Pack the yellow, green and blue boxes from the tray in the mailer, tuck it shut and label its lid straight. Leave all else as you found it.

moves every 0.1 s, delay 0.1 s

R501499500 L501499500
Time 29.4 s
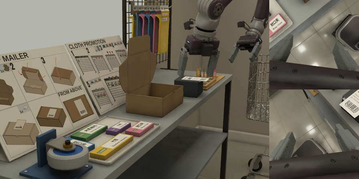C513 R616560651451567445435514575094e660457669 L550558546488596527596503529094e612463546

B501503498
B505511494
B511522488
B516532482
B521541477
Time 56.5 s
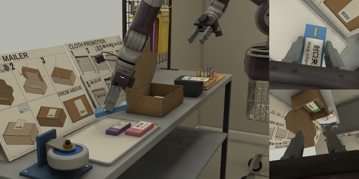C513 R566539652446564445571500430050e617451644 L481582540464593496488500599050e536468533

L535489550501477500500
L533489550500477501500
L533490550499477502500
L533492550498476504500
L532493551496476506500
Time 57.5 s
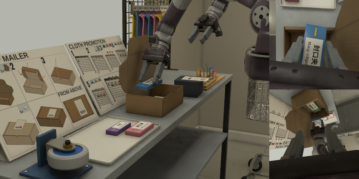C513 R566539652446564445571500430050e618451644 L514574594470584454417501555050e560480577

L511501515496493503500
hold
hold
hold
L501512498501499500500
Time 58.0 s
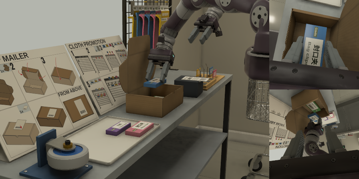C513 R566539652446564445571500430050e618451644 L519575602473579444410500545050e563491583

L502525497
L501531497
L500529499
L500523499
L501515499501500500518
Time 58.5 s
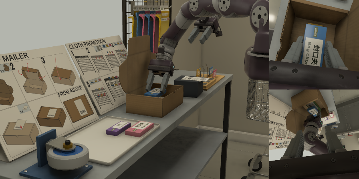C513 R566539652446564445571500430050e618451644 L520587602473579444410500544050e562501585

L501507499
hold
hold
hold
hold
L500485498
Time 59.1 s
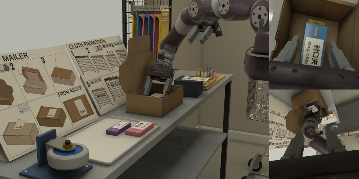C513 R566539652446564445571500430050e617451644 L520591602473579445410500543068e562504585

L500472498499502500490
L498467495493511499500
L494470490485520498500
L491478487479528498500
L490485487476533497500
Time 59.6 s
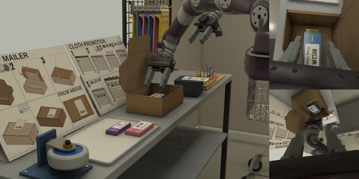C513 R566539652446564445572500430050e618451644 L518579600466574442418507557058e564495585

L489488487474535497500
R500498498 L488489487473535497500
R494497495501499500500 L489489488472534498500
R487496492502498501500 L489489488471533499500
R481494490503497501500 L489489488470533499500
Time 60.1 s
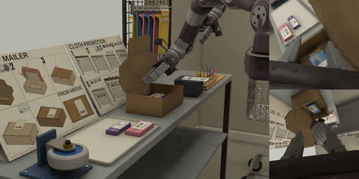C513 R565539652447564445572500431050e617450644 L512573594433549445467546582058e569491585

R478491488504497501500 L489489489470533500500
R474489487504496502500 L489489489470532501500
R471487486505495502500 L490490489469531502500
R469485485505495502500 L490491489469530503500
R468484485505495502500e493497493 L490491489469530505500e484498492
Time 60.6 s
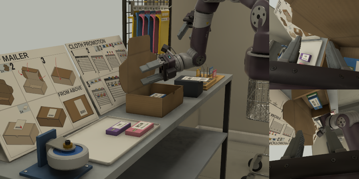C513 R552535646449567446577507436050e611448638 L506567588407526474510586550058e570487582

R468484485505495502500 L491491489469530506500
R467485485505496502500 L491492490469530507500
R467485484504496502500 L491492489469529508500
R468486484505495502500 L491492489469529509500
R468490484505495502500 L491493489470530511500
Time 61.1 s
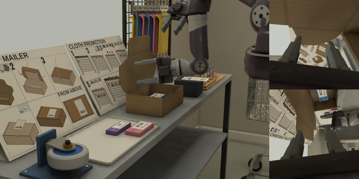C513 R534527638452570447582514445050e604447631 L501563583403514518512598485058e557486574

R469496483505495502500 L491493488470530512500
R472499484505495502500 L492494488470529513500
R476500486504496502500 L492494488471530514500
R481502489503497502500 L492494489472531515500
R486503491503498502500 L492494488472531515500
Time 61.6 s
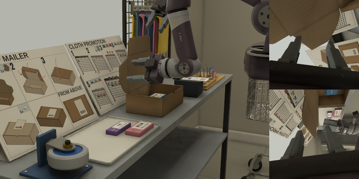C513 R518525630455574449586521454050e595450627 L497560578421519559471573438058e536481547

R493502495501499501500 L492495488473531516500
L493496489474532517500
R501500500 L493497489474532517500
L492497488475531517500
L492497488479527515500
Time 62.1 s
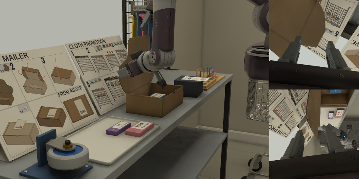C513 R514526628456574450587523457050e593452626 L493558573457536583419526447058e532470523

L493498490484521512500
L496499495491512507500
hold
hold
hold
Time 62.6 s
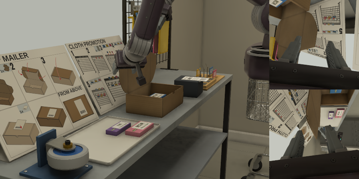C513 R514526628455574450587523457050e593452626 L491558569476550584404500473058e533466518

hold
hold
R502499501
hold
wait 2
R497509499498500495500
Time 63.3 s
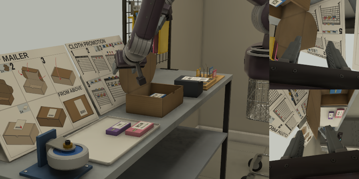C513 R514526628455574450587523457050e593452627 L491558569476550583404500472058e533466518

R494519498496500489500
R493525498495500490500 L501499501
R494527497496500493495
R497525496498500496500
R499521496499500498495
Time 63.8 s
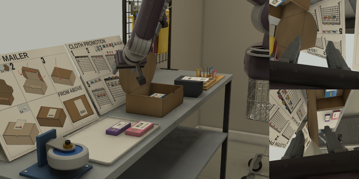C513 R511536627466576445589508456045e584462630 L490558569476550583404500472058e533466519

R500512497
R501503499500500500495
hold
R501499500500500500495
hold
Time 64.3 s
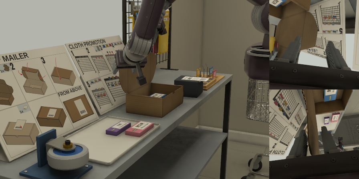C513 R510542626468577444590505456035e582465630 L491558569476550583404500472058e533466519

R501499500500500500495
hold
R502499500500500500495
hold
R501499500500500500495
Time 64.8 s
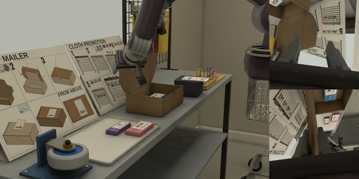C513 R510542626468577444590505456020e582466630 L491558569476550583404500472058e533466519

hold
R501500500500500500495
hold
R502499500500500500497
hold
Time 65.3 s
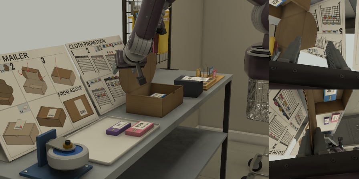C513 R510542626469577444590505456010e582466630 L491558569476550583404500472058e533466519

R502499499501500502500
R506499497504500509500
R511499494508500517497
R515500493511500524505 L501499499
R516501492513500527500
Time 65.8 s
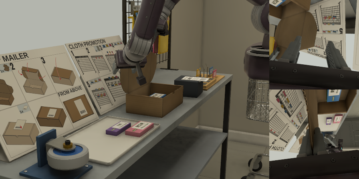C513 R512542625459575449588519457007e586460628 L491558569476550583404500472058e533466519

R516503493514500528500
R516504494514500528500
R513505495514500528500
R511505496514500529500
R507505498514500529500
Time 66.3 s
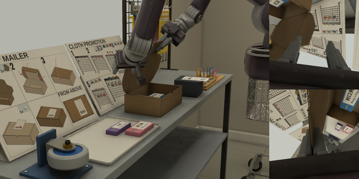C513 R520545621425556466566568468007e598457622 L491558569476549583404500472058e533466518

R505505499514500529500e503534500 Le499500500
R503505500514500529500
R502505500514500529500
R501506500514500528500
R501506500513500528500
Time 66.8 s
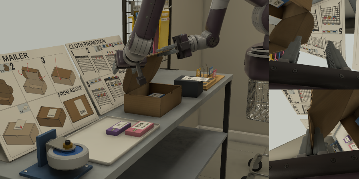C513 R523548620405518476521597491007e599474622 L491558569476550583404500472058e533466519

R501506500513500528500
R500507500513500527500
R500507500512500524500
R501506500510500520500
R501504500505500511500
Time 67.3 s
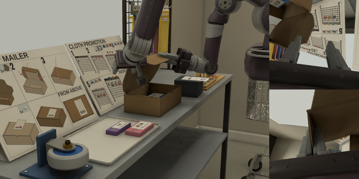C513 R522551620407474474470594516007e593501626 L491558569476550583404500472058e533466519

R500503500501500503500
hold
hold
R500500501500500500500
hold
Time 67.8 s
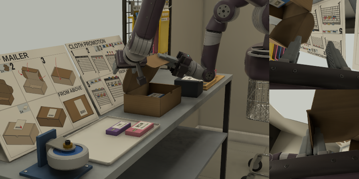C513 R522551620410466473460589521007e592507626 L491558569476549583404500472058e533466519

hold
R501500500
R501500500499500500511
hold
R501499500500499500540
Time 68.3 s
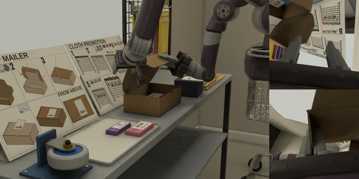C513 R522551620410466473460589521019e592507626 L491558569476550583404500472058e533466519

R506493501499499498540
R514487503498499496522
R528486507495499492500
R540490511492499487488e522466516 Le501501500
R534496517484500482500e518466518 Le502501500
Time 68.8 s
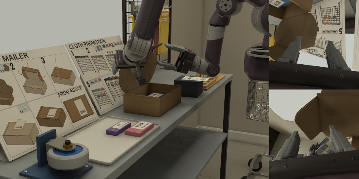C513 R529548622408472474467593517070e597499628 L490558569476550583404500472058e533466519

R518501523474502479500
R502505527467503477500
R492509529465504475500
R490510529464505474500
R491510529464505475500
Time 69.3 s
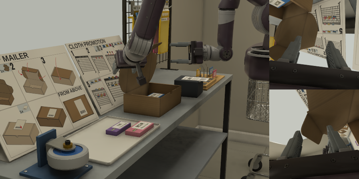C513 R536549634401501484506595471059e603482635 L491558569476550583404500472058e533466519

R491509528464505475500
R491509526464505474500
R491510524464505474500
R490510521465505474500
R490509517469505477500
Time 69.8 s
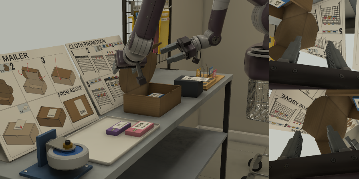C513 R531555649409536479536544418059e602472641 L491558569476550583404500472058e533466519

R491506512475504482500 L501499500
R496503506485503489500
hold
R501499499
hold
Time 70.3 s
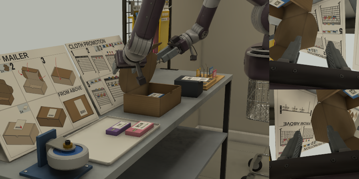C513 R527559655420550468537500407059e598472646 L491558569476550583404500472058e533466519

hold
hold
R500499499
hold
hold
hold
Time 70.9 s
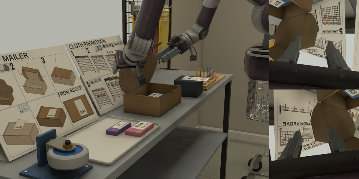C513 R527559654420550468537501407059e598472646 L491558569476550583404500472058e533466519

R498502497 L499506510
R495506494499501500500 L496513520500501500500
R490509493 L495516524
R486510493500501500497 L495514524499500500497
R485510491500501500497 L497512522499500501497
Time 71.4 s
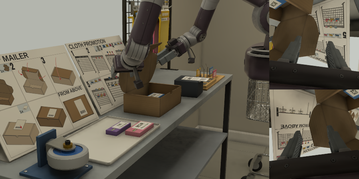C513 R523562652419550469536500407059e596474645 L488563577477550584404500473057e531471523

R486509489500501501497 L500510519500500501497
R494505487500502501500 L506506513500498500500
R502502486500504500462 L512502507500496500462
R507500486500504500500 L516499503500495500500
R506498483500503500490 L518500505501497500484
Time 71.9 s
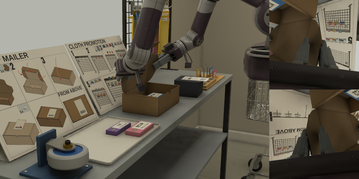C513 R520565647418550473531500405015e592477642 L490567584473551582405500469015e531474530

R504499490500502500494 L510500504
hold
L502499501500500500500
R500498498500501500500 L502499500500498500500
R501498496500508501500 L504499501500492500500
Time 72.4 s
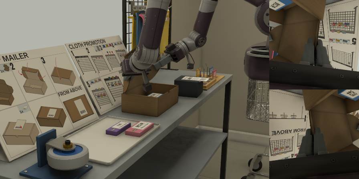C513 R521566643417550475529500404008e592476639 L494568586471550581406500466009e532473532

R502498494500516501500 L506499503501484500500
R503498494500521500500 L508499503501479500500
R503499494500523500500 L508499502500477500500
R502500495500524500500 L506500502500475500500
R501500495500525499500 L505500503500475501500
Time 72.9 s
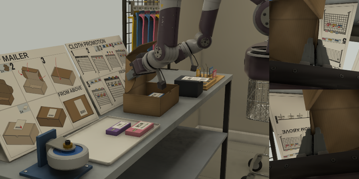C513 R521565641413549503496499400008e592473629 L496567586446550567422500437009e538470540

R501499495500525499500 L505500503500475500500
R502499495501524500500 L504500503500475500500
R501499495501523500500 L504499503500477500500
R501499496501520500522 L505499503500480500521
R501499497501513500500 L504499502500487500500
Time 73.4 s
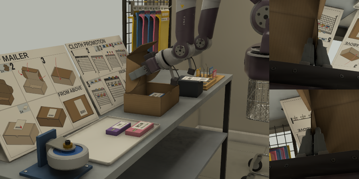C513 R521566639422550539455499411008e587472612 L498568588422550538456500410009e550470557

hold
hold
R501499500500498500530 L500499499500502501530
R501498504500489500500 L497498496500511501500
R503497508500480500500 L495497493500520500500
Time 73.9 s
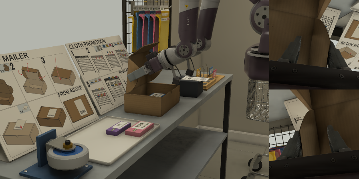C513 R521566638424550542451500413061e586472608 L498568588420550534460500408060e553471561

R506496510499473500500 L495496489500527500500
R511495509499471500500 L499495484499529500500
R526491507500480500500 L509491474500520500500
R538487507 L517488464
R536487518 L507487460
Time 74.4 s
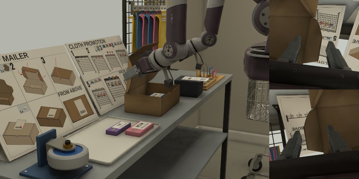C513 R529563643414550510489500401061e595470626 L499565579440550562428500431060e542468541

R527490531 L492490459
R516495535 L482494465
R510498531 L480497473499500500500
R506498519 L488498485
L497498494
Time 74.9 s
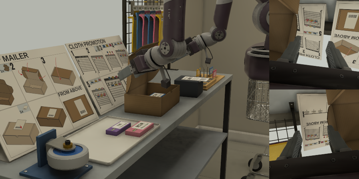C513 R540559658414550509489500401061e605466636 L493561561440550563427500431060e539464524

hold
hold
R488498504500498500500 L499500502500498500500
R475498508500496500500 L496501505501496500500
R468498507500496500500 L491501511501496500500
